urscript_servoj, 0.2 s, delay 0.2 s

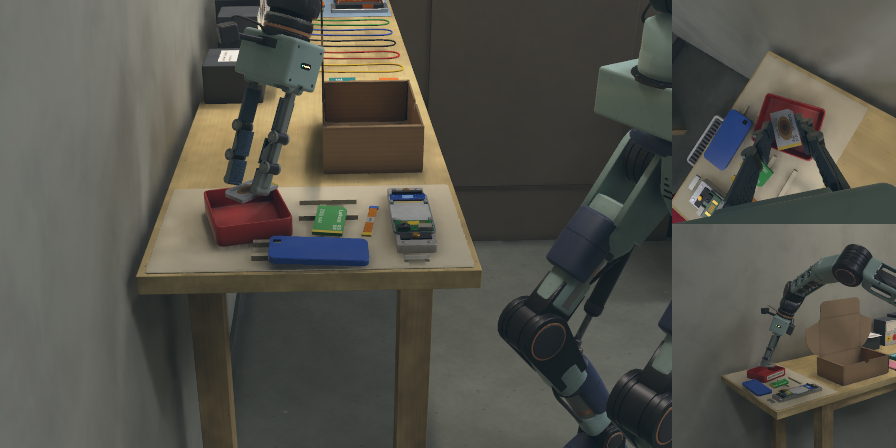R joints -15 58 -51 75 69 56 113, 727 -102 73, 39 12 -91, 28 -96 0, 39. Torso joints 290. Camera 1170 873 524, -45 -77 -44, -86 51 -1
servoj([-0.2646, 1.0111, -0.8956, 1.3022, 1.2051, 0.9857, 1.9784])
rq_move(183)
set_torso([0.290])

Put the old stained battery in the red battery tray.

servoj([-0.2650, 1.0151, -0.8969, 1.3037, 1.2127, 0.9689, 1.9957])
rq_move(192)
